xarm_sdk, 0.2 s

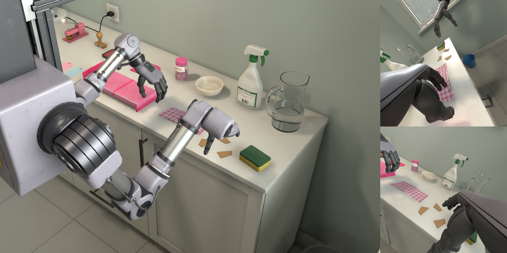R 552 -151 117, 2 27 -96, 96 25 9, 96, tips 15 -12 123, 26 104 125, 5 107 125, -16 106 122, -40 102 103. L 595 215 90, 0 0 -100, -34 94 0, 47, tips 15 -16 124, 23 -78 125, 5 -78 126, -14 -78 122, -35 -78 110. Base. Camera -310 -856 1058, 57 54 -62, 70 -72 1
right.set_servo_cartesian([551.7, -150.5, 116.9, 174.7, -14.9, 105.8])
right.set_gripper_position(850)
right.move_thumb(15.4, -11.8, 122.8)
right.move_index(25.7, 103.5, 125.1)
right.move_middle(5.0, 106.6, 125.1)
right.move_ring(-16.1, 106.4, 121.8)
right.move_little(-39.7, 101.8, 103.3)
left.set_servo_cartesian([595.1, 214.5, 90.1, 180.0, 0.0, -160.4])
left.set_gripper_position(413)
left.move_thumb(14.9, -16.2, 124.3)
left.move_index(23.3, -77.8, 125.5)
left.move_middle(5.0, -77.9, 125.7)
left.move_ring(-13.5, -77.6, 121.8)
left.move_little(-34.6, -78.3, 109.6)
base.move(0.0, 0.0, 0.0)

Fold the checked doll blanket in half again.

right.set_servo_cartesian([551.0, -151.1, 116.6, 174.9, -14.8, 105.8])
right.move_thumb(15.4, -12.0, 122.8)
right.move_index(25.9, 105.0, 124.7)
right.move_middle(5.0, 106.8, 124.9)
right.move_ring(-15.9, 106.4, 121.9)
right.move_little(-39.9, 101.8, 103.3)
left.set_servo_cartesian([594.4, 214.0, 89.7, 180.0, 0.0, -160.4])
left.set_gripper_position(414)
left.move_thumb(15.0, -16.0, 124.3)
left.move_index(23.5, -77.8, 125.5)
left.move_middle(5.0, -78.0, 125.7)
left.move_ring(-13.8, -77.6, 121.8)
left.move_little(-35.0, -78.4, 109.6)
base.move(32.7, 4.0, -5.6)
